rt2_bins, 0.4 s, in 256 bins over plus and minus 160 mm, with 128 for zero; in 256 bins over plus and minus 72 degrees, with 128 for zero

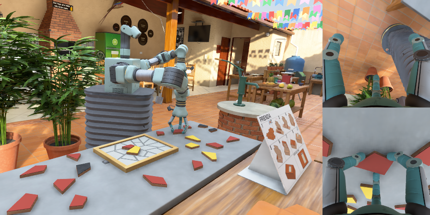R 402 -159 16, 0 0 -100, 94 35 0, 56, tips 0 -36 146, 31 18 146, -32 18 146. L 391 281 253, 0 -1 -100, 26 -97 1, 142, tips 0 82 147, 71 -41 147, -71 -41 147. Base. Camera 370 -1457 454, -6 97 -23, 100 8 6

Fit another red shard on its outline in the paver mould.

0 127 122 146 129 128 124 184 128 130 128 127 128 128 129 128 128 128 128 128 128 128 128 0 128 128 128 128 128 128 128 128 128 128 128 128
